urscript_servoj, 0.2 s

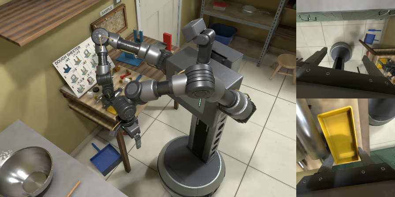R joints -55 128 18 125 -43 -5 132, 380 -425 29, 0 0 -100, -26 96 0, 71. L joints 142 -9 -136 83 -38 57 -172, 528 7 328, 0 0 -100, 0 -100 0, 110. Torso joints 688. Base. Camera 814 533 1213, -42 -54 -73, -76 65 -5
servoj([-0.9659, 2.2420, 0.3084, 2.1783, -0.7459, -0.0813, 2.3073]) # right
rq_move(91) # right
servoj([2.4836, -0.1546, -2.3726, 1.4549, -0.6659, 0.9920, -3.0073]) # left
rq_move(0) # left
set_torso([0.688])
set_base([0.000, 0.000, 0.0000])

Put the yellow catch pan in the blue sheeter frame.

servoj([-0.8882, 2.2361, 0.2956, 2.2086, -0.7808, -0.0452, 2.3205]) # right
rq_move(114) # right
servoj([2.4859, -0.1519, -2.3705, 1.4601, -0.6661, 0.9893, -3.0058]) # left
set_base([0.000, 0.000, -0.0001])
